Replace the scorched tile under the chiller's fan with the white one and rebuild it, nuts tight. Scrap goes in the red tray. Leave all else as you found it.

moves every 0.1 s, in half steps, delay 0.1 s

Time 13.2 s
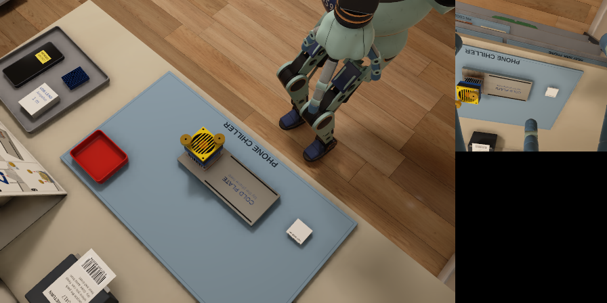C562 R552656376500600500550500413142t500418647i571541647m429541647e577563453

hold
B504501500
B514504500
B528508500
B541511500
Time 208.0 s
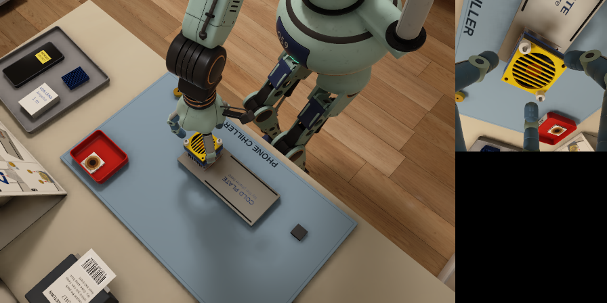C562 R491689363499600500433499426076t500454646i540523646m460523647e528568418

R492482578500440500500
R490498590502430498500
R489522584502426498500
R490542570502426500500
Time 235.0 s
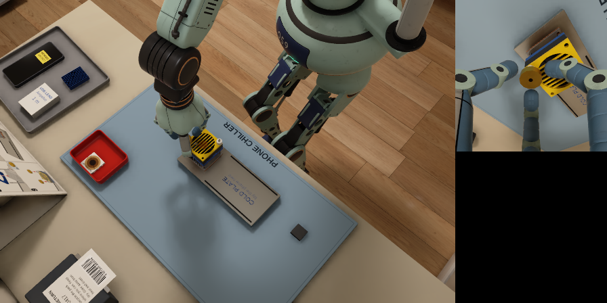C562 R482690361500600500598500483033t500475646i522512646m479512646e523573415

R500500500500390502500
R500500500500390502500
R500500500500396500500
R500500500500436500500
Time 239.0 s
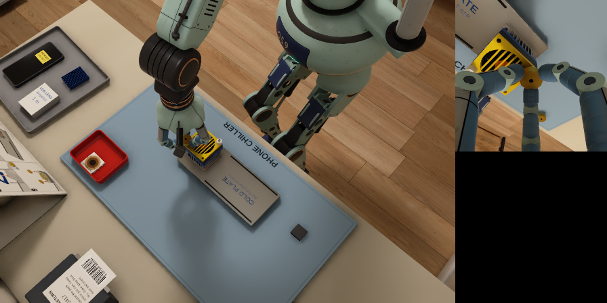C562 R481690361500600500423500564018t500483646i515509646m485508646e523574415

R500500498500610500500
R500498498500610502500
R500498500500610502500
R500498500500612500500
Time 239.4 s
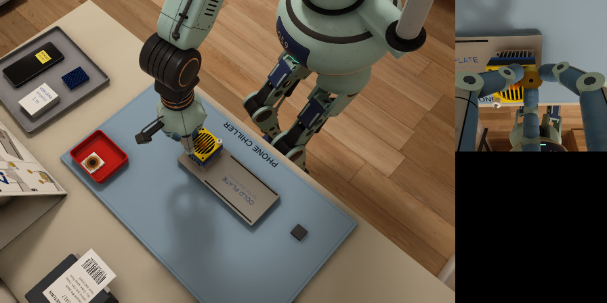C562 R482690361500600500496500600018t500483646i515509646m485508646e523574415

R500498500500604500500
R500500500500562500500
R500498500500522500500
Rt500510496i489492494m512491493
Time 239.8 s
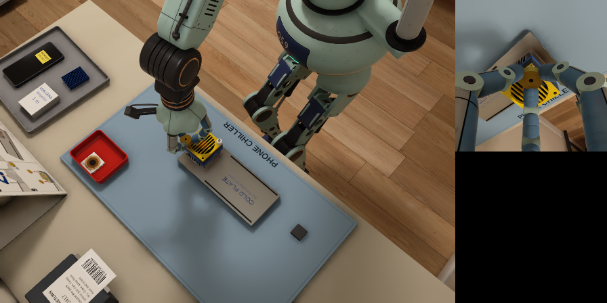C562 R482690361500600500545500589018t500483646i515509646m485508646e523574415

Rt500508496i492494495m510492494
hold
Ri491494495
hold
R498498500
hold
Rt500509496i490493495
Rt500510496i489492494m512491493
Rt500512495i487491493m514490492
Rt500506497i493496496m507495496
Rt500499500i501500500m500500501
Rt500497500i502501500m498501500
Rt500496500i504502500m497502500
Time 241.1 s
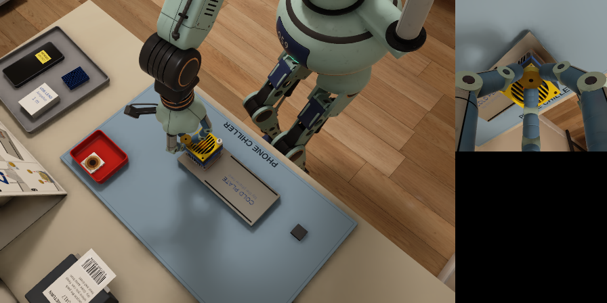C562 R481690361500600500545500590022t500481646i516510646m483510647e523574415

R500498500t500494500i505503500m495503499
Rt500496500m495503499
Rm497502500
Rt500499500
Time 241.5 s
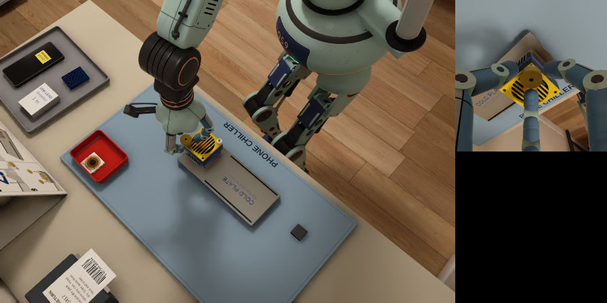C562 R481690361500600500545500589033t500476646i521512646m478513646e523573415

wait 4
R500494500
R500482500
R498472508500486500500
R497470524500460500500
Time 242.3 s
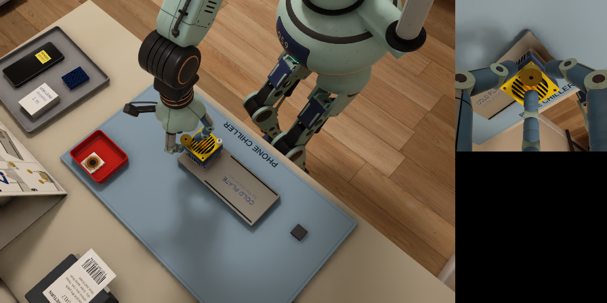C562 R481687361500600500543500590034t500475646i521513646m478513646e524572416

R492478543500434500500
R489488557500412500500
R488496563500400500500
R489500567500394500500
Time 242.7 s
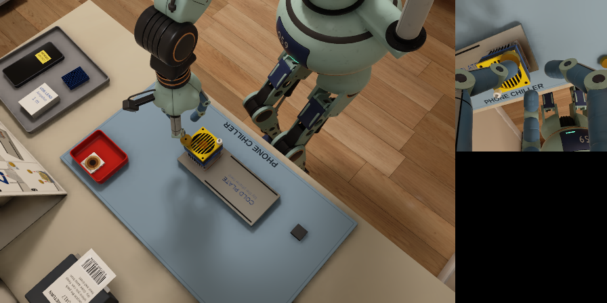C562 R480683371500600500490500599034t500475646i521513646m478513646e526567424

R489508567502392500500
R488516563502394500500
R488526559500394500500
R489534557500394500500
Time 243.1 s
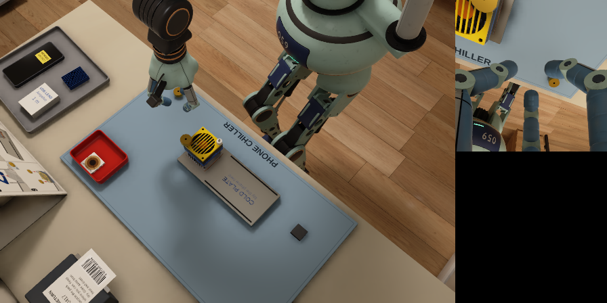C562 R477686386500600500421500561034t500475646i521513646m478513646e525565429

R492538554502394500500
R492540554502394500500
R490540553500394500500
R490540553500396500500
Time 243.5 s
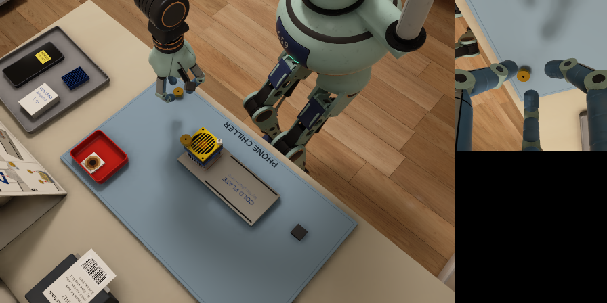C562 R475694398500600500401500486034t500475646i521513646m478513646e521566431

R491538547502404500500
R493532537502420500500
R497522524500446500500
R499510512500474500500
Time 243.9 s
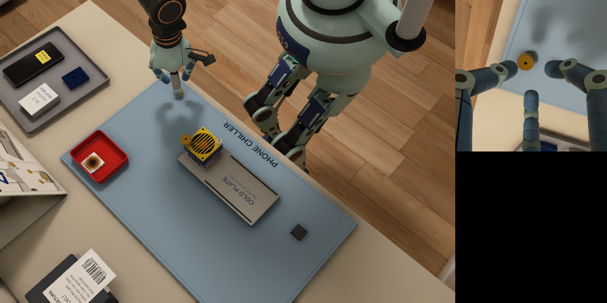C562 R473702407500600500431500428034t500475646i521513646m478513646e516569432

hold
hold
hold
R498516498
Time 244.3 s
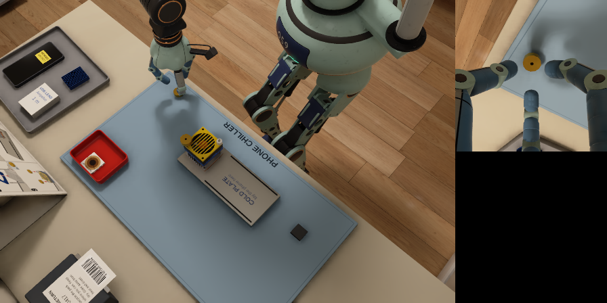C562 R473703408500600500436500423034t500475646i521513646m478513646e516569432

R498532498
R498536498
R498532500
R500526500
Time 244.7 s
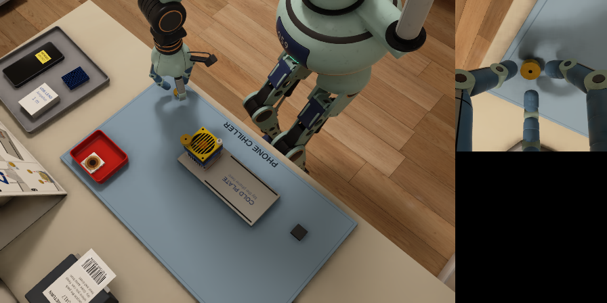C562 R473710408500600500436500423034t500475646i521513646m478513646e512573430

R500518500
hold
R500502500
hold
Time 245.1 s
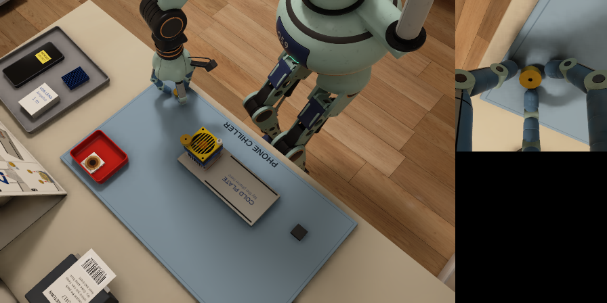C562 R473712408500600500436500423034t500475646i521513646m478513646e510574429

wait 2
Rt500504500i496498500m504497500
hold
Rt500504500i496498500m504497500
Rt500504500i496497500m504498500
Rt500504500m504498500
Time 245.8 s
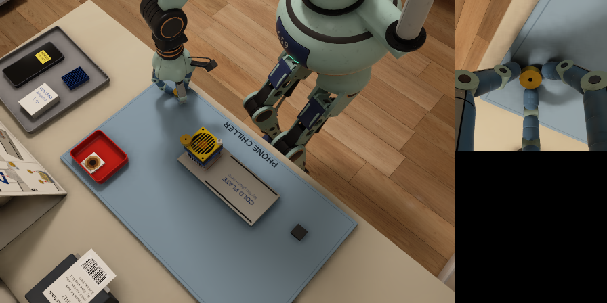C562 R473712408500600500436500423025t500479646i518511646m482510647e510574429

Rt500504500i496497500m505498500
Rt500501500i499500500m501499500
Rt500504498i495497497m506497497
Rt500508496i490494494m511494494
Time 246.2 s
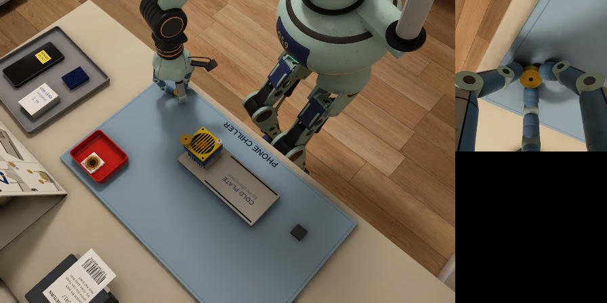C562 R473712408500600500436500423021t500481647i516509647m484509647e510574429

Rt500511495i486492493m514492492
R500498500t500509496i489494495m511493494
R500488500t500506497i491495496m509495496
R500476500
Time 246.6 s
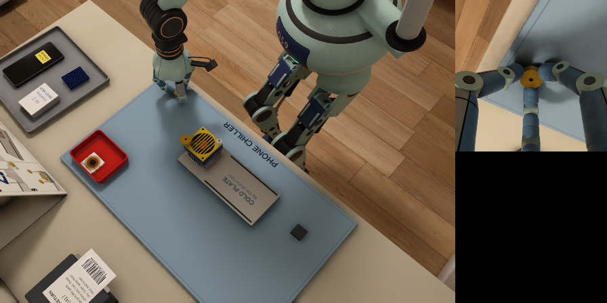C562 R473711408500600500436500423019t500482646i515509646m485508646e511574429

R502460498
R506448493500492500500
R513444478500454500500
R521446464500416500500
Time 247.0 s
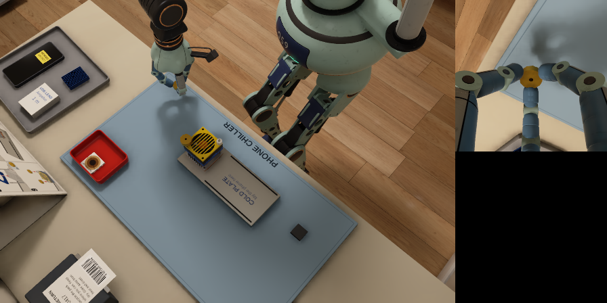C562 R475701406500600500448500414019t500482646i515509646m485508646e518568432

R525452454500400500500
R528454451500396500500t500508496i489493494m511494494
R530458449500396500500t500509496i488493493m513494493
R530460451500398500500t500510496i487492493m513493493
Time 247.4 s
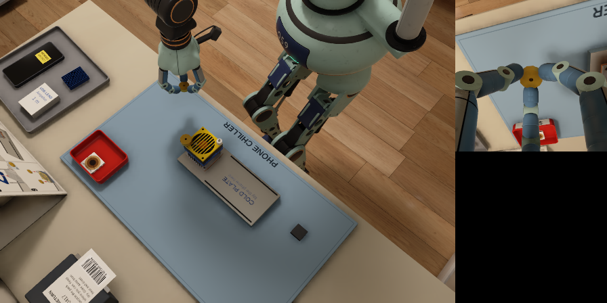C562 R481691395499600500523500403019t500482646i515508646m485508646e526563432

R528462449500398500500
R531466446500396498500
R534478442500396498500
R534488440500398500500
